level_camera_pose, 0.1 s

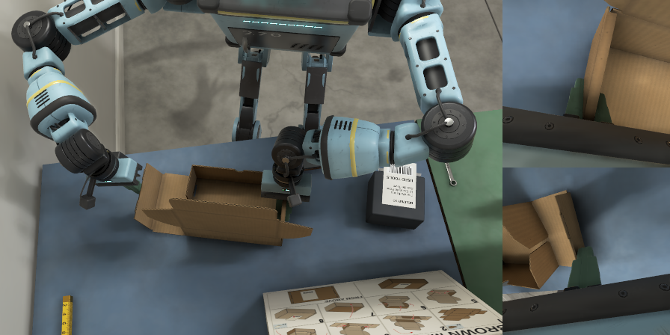R -296 1027 385, 34 94 -4, -93 35 11, 0. L 49 1074 330, -5 90 -44, -99 -1 11, 9. Base. Camera 1098, -2 92 39, 100 3 0
R426757346534594496407535511000 L512768333495590456401499511009 B500500500

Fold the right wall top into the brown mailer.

R429761346542591495410542511000 L512771333494588453401500511000
